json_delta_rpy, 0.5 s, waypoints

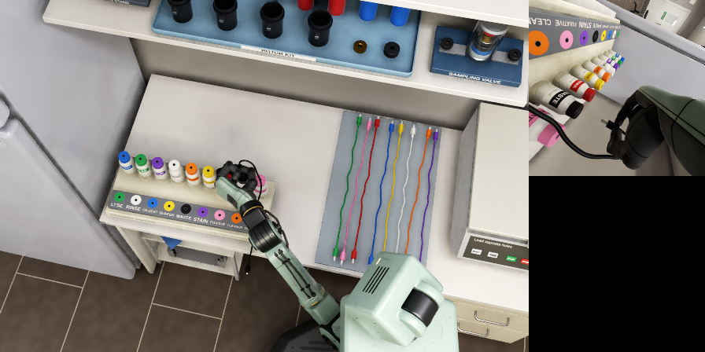R 552 349 971, 96 -15 -22, 15 99 -2, 0, tips 23 42 128, 25 68 131, 8 54 76, -14 52 67. Base. Camera -177 210 2530, 41 4 -91, 6 -100 -2

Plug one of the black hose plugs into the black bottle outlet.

{"arm": {"position": {"x": 7.2, "y": -2.7, "z": -0.9}, "rotation": {"roll": 0.0, "pitch": -0.1, "yaw": 0.0}, "thumb": {"thumb_x": 3.0, "thumb_y": 27.0, "thumb_z": -16.0}, "index": {"index_x": 5.0, "index_y": -26.0, "index_z": -18.0}, "middle": {"middle_x": 0.0, "middle_y": 0.0, "middle_z": 0.1}, "ring": {"ring_x": 0.0, "ring_y": 0.0, "ring_z": 0.1}}}
